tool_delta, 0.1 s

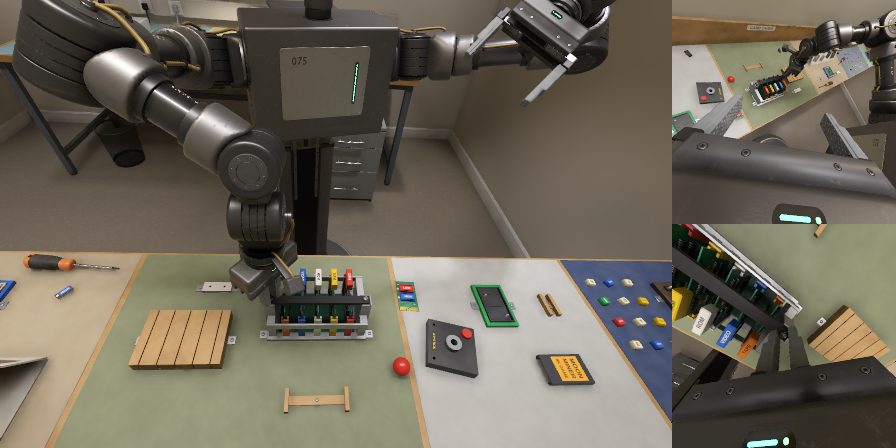R -88 519 318, 0 100 0, -59 0 -81, 14. L 279 167 526, -66 58 -47, -72 -33 60, 110. Base. Camera 639, 5 71 70, 100 -7 0

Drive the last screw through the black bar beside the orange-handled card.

R500500500500500436500 L500500500 B500500500
